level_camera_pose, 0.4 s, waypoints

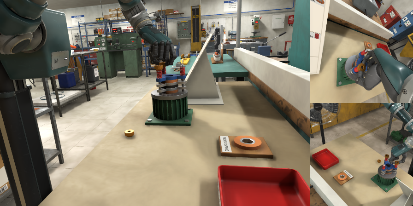R 19 96 757, 0 100 0, 73 0 -68, 9, tips 18 31 106, 18 64 108, 6 45 63, -10 43 56, -22 42 51. Base. Camera 264, -2 28 96, 100 7 0
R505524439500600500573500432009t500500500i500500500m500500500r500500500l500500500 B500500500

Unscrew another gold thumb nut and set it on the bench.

R506524439500600500600500493009t500499500
